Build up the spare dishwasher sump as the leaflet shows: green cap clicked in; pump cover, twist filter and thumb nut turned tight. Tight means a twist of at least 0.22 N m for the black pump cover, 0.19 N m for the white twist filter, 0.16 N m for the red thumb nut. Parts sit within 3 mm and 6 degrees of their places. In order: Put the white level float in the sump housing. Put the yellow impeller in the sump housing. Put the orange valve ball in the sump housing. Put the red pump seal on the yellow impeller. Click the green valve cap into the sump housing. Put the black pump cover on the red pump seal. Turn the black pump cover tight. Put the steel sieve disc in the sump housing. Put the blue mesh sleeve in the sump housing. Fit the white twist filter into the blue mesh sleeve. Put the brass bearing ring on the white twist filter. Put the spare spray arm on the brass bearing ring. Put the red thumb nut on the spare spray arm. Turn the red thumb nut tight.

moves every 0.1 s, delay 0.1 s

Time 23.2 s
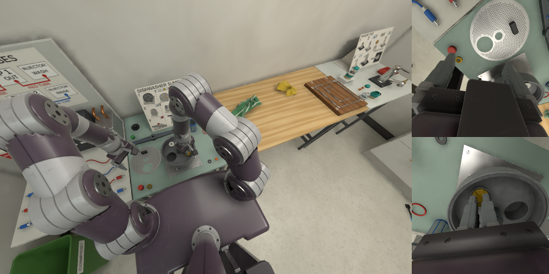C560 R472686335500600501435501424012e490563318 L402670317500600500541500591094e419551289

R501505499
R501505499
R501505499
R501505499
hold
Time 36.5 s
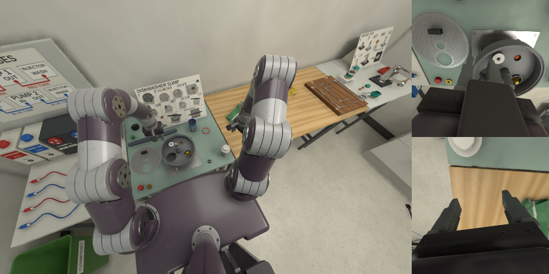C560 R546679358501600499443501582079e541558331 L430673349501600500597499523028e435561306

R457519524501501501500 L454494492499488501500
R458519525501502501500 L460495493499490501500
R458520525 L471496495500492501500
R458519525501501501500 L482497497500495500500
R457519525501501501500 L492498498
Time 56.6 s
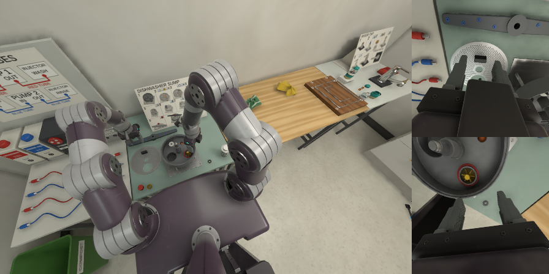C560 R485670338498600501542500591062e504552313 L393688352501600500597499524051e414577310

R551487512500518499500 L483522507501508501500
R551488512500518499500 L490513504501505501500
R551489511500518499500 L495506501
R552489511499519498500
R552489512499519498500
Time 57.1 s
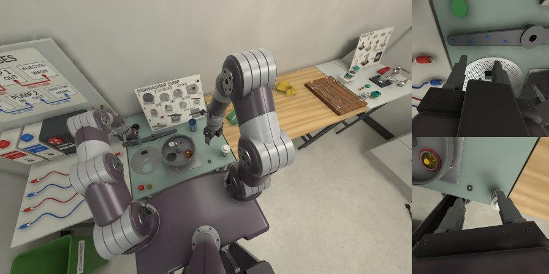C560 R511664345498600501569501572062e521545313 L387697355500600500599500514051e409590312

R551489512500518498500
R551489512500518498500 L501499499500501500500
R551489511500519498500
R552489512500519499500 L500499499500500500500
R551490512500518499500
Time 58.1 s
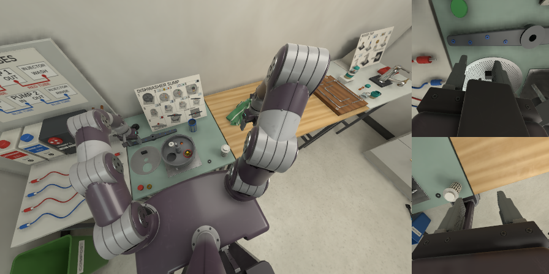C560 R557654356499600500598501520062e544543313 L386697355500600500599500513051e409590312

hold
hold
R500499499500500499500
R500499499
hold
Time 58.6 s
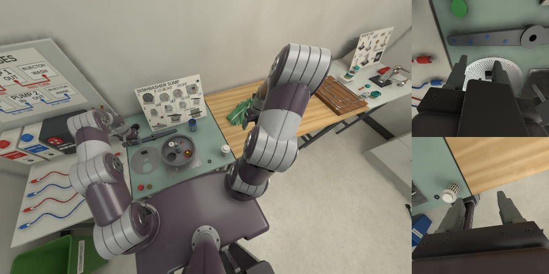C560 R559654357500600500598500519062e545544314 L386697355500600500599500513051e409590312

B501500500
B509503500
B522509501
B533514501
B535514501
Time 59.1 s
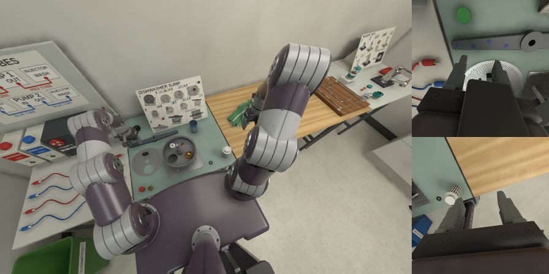C559 R558653358499600500598501519062e544544314 L385696356499600500599501513051e408590313

B528511500
B514505500
hold
hold
hold
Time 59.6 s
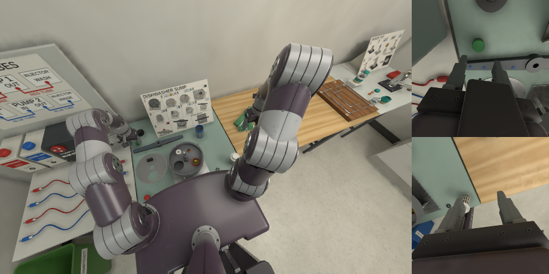C560 R560653355500600500598500519062e545543312 L387697354500600500599500513051e410589311

hold
hold
hold
hold
hold
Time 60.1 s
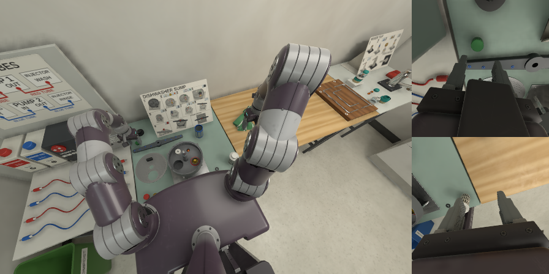C560 R559654356500600500598500519062e545544313 L387698355500600500599500513051e409590312

hold
hold
L498500503
L496500506
L494499510
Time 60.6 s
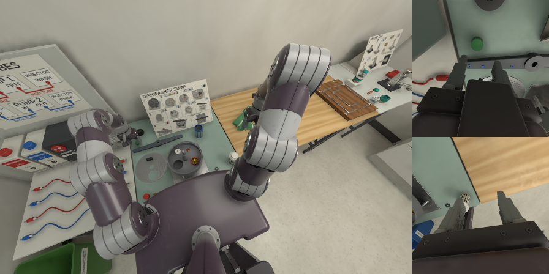C560 R559654357500600500598500519062e545544314 L386697356500600500599500513051e409590312

L492499513
L494499511
L495499508
hold
hold
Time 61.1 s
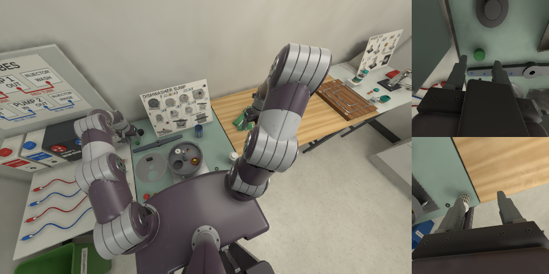C560 R559654357500600500598500519062e545544313 L383697361500600500599500513051e408596314

hold
L500505499
L499512499501500500500
L499518498
L499520497501500500500
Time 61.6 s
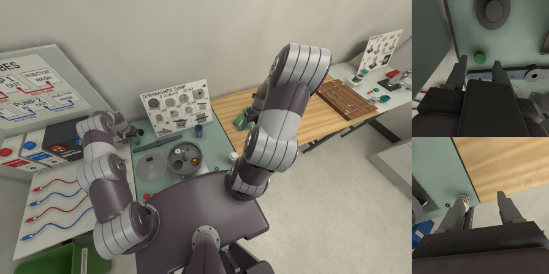C560 R559654357500600500598500519062e545544313 L382701361500600500599500513051e407598314

L500518498
L500513499
L500507499
hold
hold
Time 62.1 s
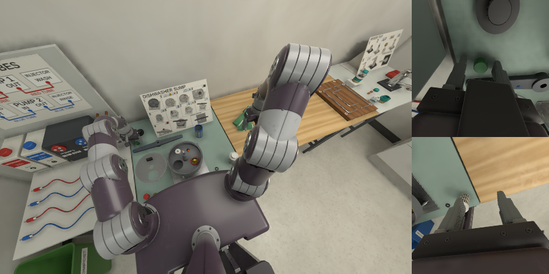C560 R559654357500600500598500519062e545544313 L382708361500600501599500513051e407605315

hold
L501499499500500500460
L501499499500500500460
L500499499500500500460
L500499499500500500490
L500495499500500500490
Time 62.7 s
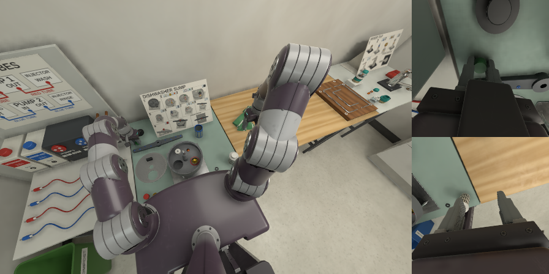C560 R559654357500600500598500519062e545544313 L382708361500600501599500513025e407605315

L500489499500500500490
L504479498
L512468498
L523463497500501500500
L534464496500502500500
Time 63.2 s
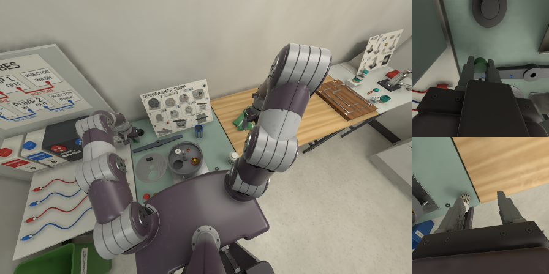C560 R559654357500600500598500519062e545544313 L386698361499600501599500513025e409596314

L544469495499502499500
L549475495499502499500
L552479494499502499500
L551482495499502499500
L552483494499503499500
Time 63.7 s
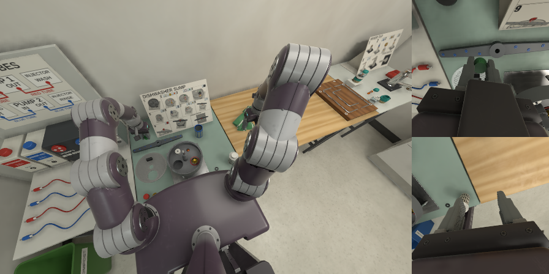C560 R559654357500600500598500519062e545544313 L409685359499600501600501509025e422578313

L553483494
L553483494500502499500
L553483493499503499500
L552484492499503499500
L552485491500503500500
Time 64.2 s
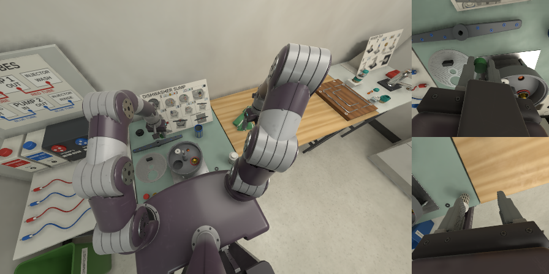C560 R559654357500600500598500519062e544544314 L437676356499600501600500504025e438567310

L551486488
L551487483499502499500
L549493478499503499500
L544502472500503499500
L534515473500502499500
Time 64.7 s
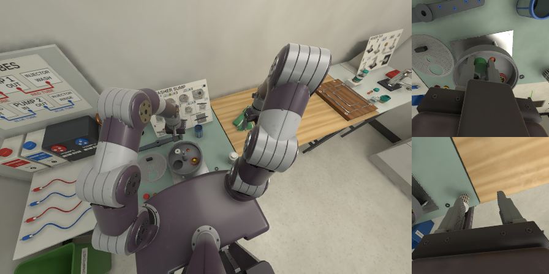C560 R559654357500600500598500519062e544544314 L463671348499600501600501500025e454561304

L522529480500501499500
L511533489
L504526495
L500515498
hold
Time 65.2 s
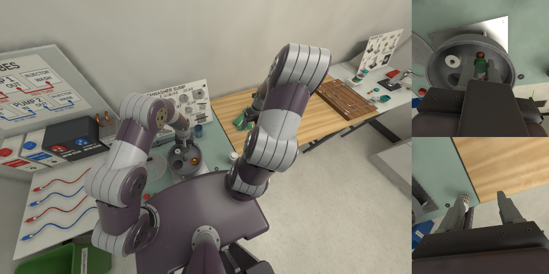C560 R559654357500600500598500519062e544544313 L472684341500600501600500498025e461566306

hold
hold
hold
L500500499
L500502499
L500503499
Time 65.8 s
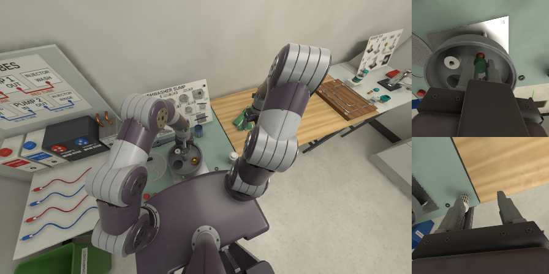C560 R559654357500600500598500519062e544544314 L472685341500600501600500498025e462567307

L499503498
L499504498
L499504499
L500504499
L500505499
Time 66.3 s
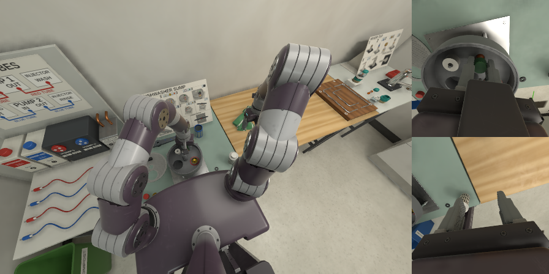C560 R559654357500600500598500519062e544544314 L472687341500600501600500498025e462569308

L500505499
L499505499
L499505499
L499505499
L500505499
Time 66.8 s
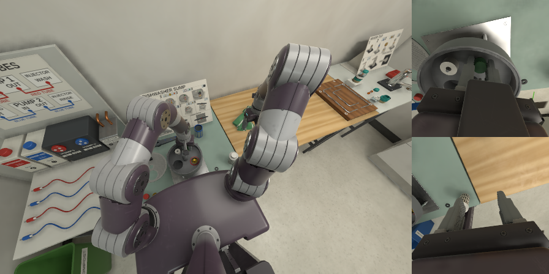C560 R559654357500600500598500519062e544544314 L472690341500600501600500498025e462572309

L500505498
L499504499
L499504499
hold
hold
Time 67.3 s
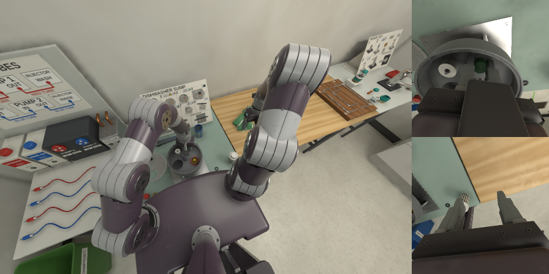C560 R559654357500600500598500519062e544544314 L472692342500600501600500498025e462573310

L500500499
L500498499
hold
L500497499
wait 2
L500499499
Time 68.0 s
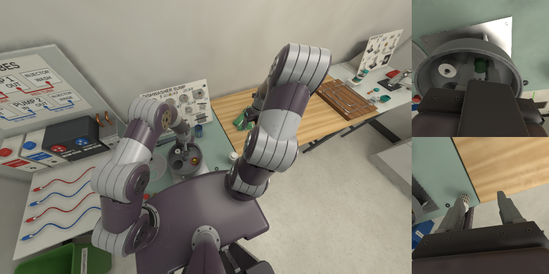C560 R559654357500600500598500519062e544544313 L472692341500600501600500498025e463573309

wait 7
L500499499500500500510
hold
hold
hold
hold
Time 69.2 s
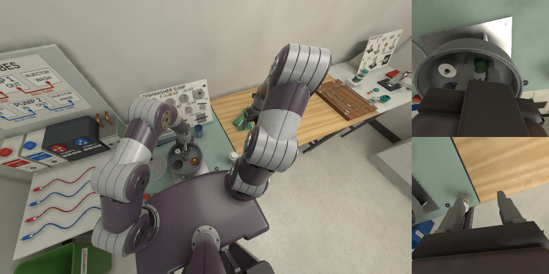C560 R559654357500600500598500519062e544544314 L472692341500600501600500498032e463573309

hold
hold
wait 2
L499495499
L499488499
L496478500500501500500
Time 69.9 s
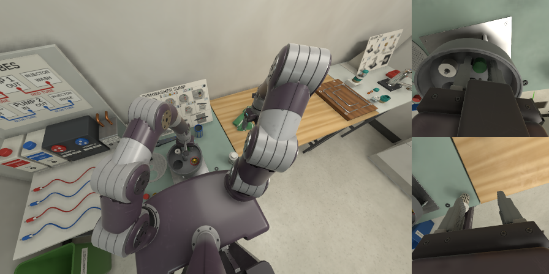C560 R559654357500600500598500519062e544544314 L472691341500600501600500498035e462572309

L492467501500502500517
L480465505500503500500
L466471509500505500500
L455485511499506500500
L449497513499507500500
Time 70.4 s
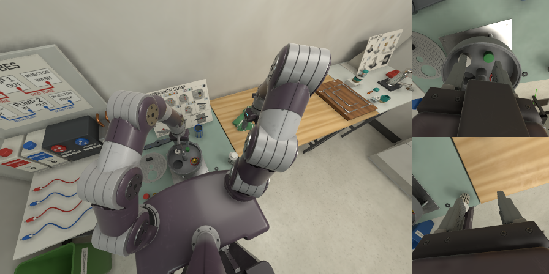C560 R559654357500600500598500519062e544544314 L464677344501600501600500494052e455562305

L449506514500507500500
L449510514500507501500
L449511513500508501500
L448512512501508501500
L449512512501507501500
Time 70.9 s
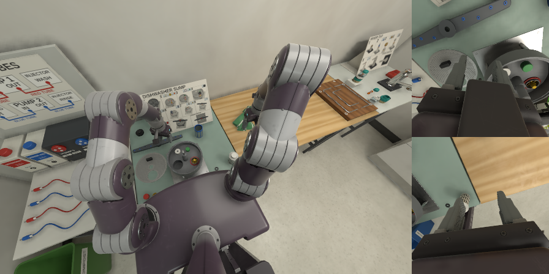C560 R559654357500600500598500519062e544544314 L438679351501600500598499481052e440567309

L448512513500507501500
L448512514500507501500
L449512514501507501500
L449512513501508501500
L451513513501508501500
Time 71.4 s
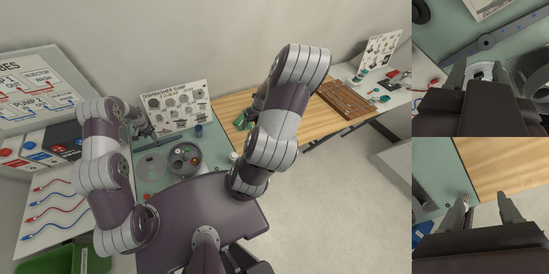C560 R559654357500600500598500519062e545544313 L411686359501600500595499468052e424577313

L455515511501507501500
L462516509501505501500
L473515507501503501500
L485514503500502501500
L494510501
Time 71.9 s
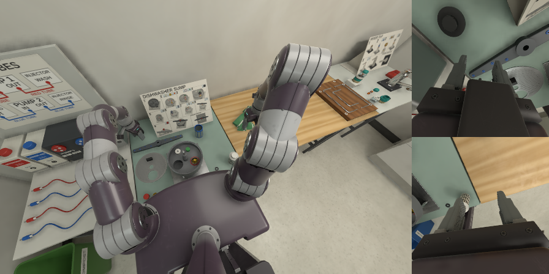C560 R559654357500600500598500519062e545544313 L391693364501600500591499458052e413592315

hold
hold
L500499499501500500500
hold
hold
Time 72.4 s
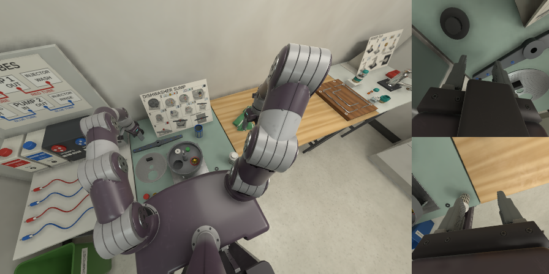C560 R559654357500600500598500519062e545544313 L389696365500600500590500457052e412595315

B505500500
B517500500
B531500501
B540500501
B541501501
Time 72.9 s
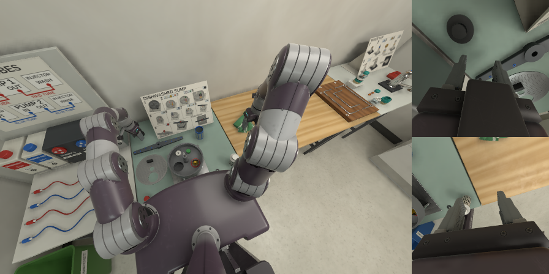C559 R559653358500600501598500519062e543544317 L388695367500600501590501457052e411596318

L499501501 B534501500
B519500500
hold
hold
hold
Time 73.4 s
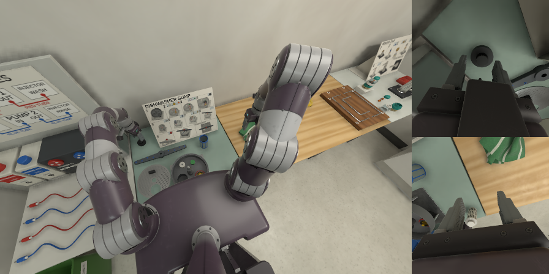C560 R560654355500600500598500519062e546543310 L390696363500600500590500457052e413594313

hold
hold
hold
hold
hold
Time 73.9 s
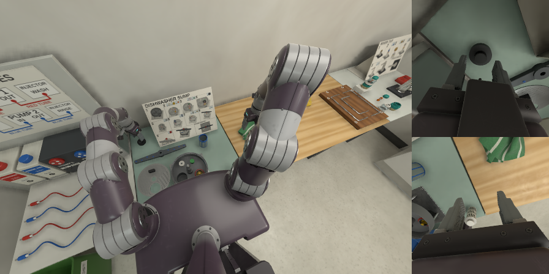C560 R559654357500600500598500519062e545544313 L389696365500600500590500457052e412596315

L500502496
L500509496
L499515496501500500500
L499517496
L499515496
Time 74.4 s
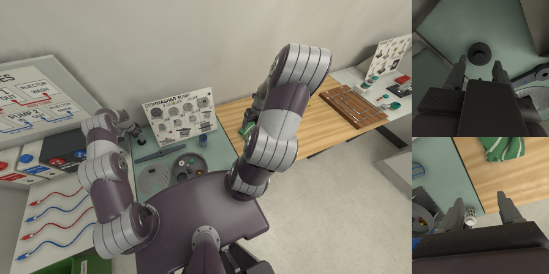C560 R559654357500600500598500519062e545544314 L389699364500600501590500457052e411597316

L500510498
hold
L500501499
hold
hold
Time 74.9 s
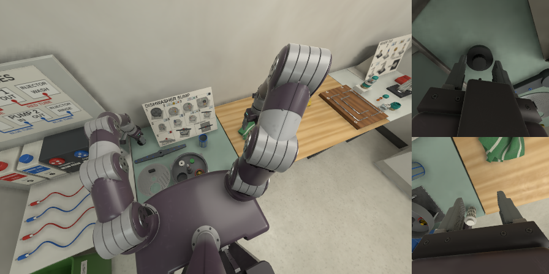C560 R559654357500600500598500519062e545544313 L389705363500600501590500457052e411601316

L500499499500500500460
L500499499500500500460
L500499499500500500460
L500499499501500500490
L500498499501500500490
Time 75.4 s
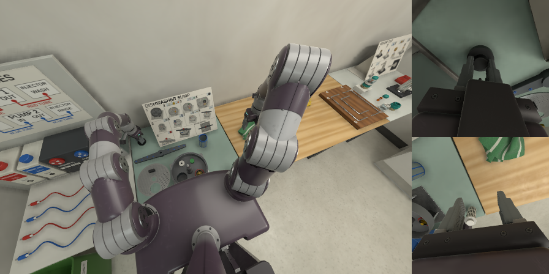C560 R559654357500600500598500519062e545544313 L389705363500600501590500457027e411601316

L500492499500500500490
L502485498
R500499499 L508474496500501500500
L516465493500502500500
L528464488499503500500
